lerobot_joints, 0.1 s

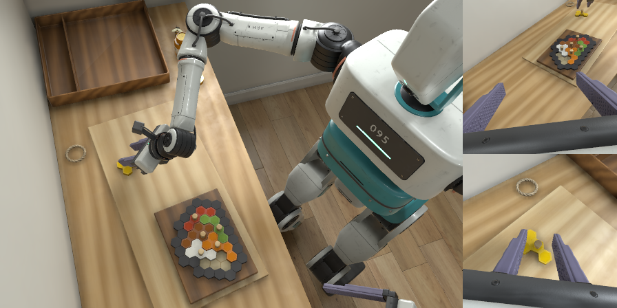R joints 86 53 -106 99 -133 89 117, 534 -430 65, 29 -58 -76, -89 -45 0, 46. L joints 18 51 6 126 -91 81 -21, 449 208 239, 45 -66 -60, -84 -54 -4, 128. Torso joints 315. Base. Camera 714 142 1083, -36 -35 -87, -79 60 8
{"right_j1.pos": 86.0, "right_j2.pos": 52.7, "right_j3.pos": -106.0, "right_j4.pos": 98.9, "right_j5.pos": -132.8, "right_j6.pos": 88.5, "right_j7.pos": 117.5, "right_grip.pos": 36, "left_j1.pos": 17.6, "left_j2.pos": 51.2, "left_j3.pos": 6.4, "left_j4.pos": 125.6, "left_j5.pos": -91.3, "left_j6.pos": 80.9, "left_j7.pos": -20.9, "left_grip.pos": 100, "t1.pos": 314.7, "forward.pos": 0.0, "left.pos": 0.0, "turn_left.pos": 0.0}

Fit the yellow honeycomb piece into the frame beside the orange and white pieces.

{"right_j1.pos": 84.3, "right_j2.pos": 51.9, "right_j3.pos": -106.7, "right_j4.pos": 97.5, "right_j5.pos": -134.0, "right_j6.pos": 87.0, "right_j7.pos": 118.7, "right_grip.pos": 23, "left_j1.pos": 17.1, "left_j2.pos": 51.1, "left_j3.pos": 6.5, "left_j4.pos": 125.6, "left_j5.pos": -91.5, "left_j6.pos": 80.7, "left_j7.pos": -21.2, "left_grip.pos": 100, "t1.pos": 316.9, "forward.pos": -0.2, "left.pos": 0.0, "turn_left.pos": 0.0}
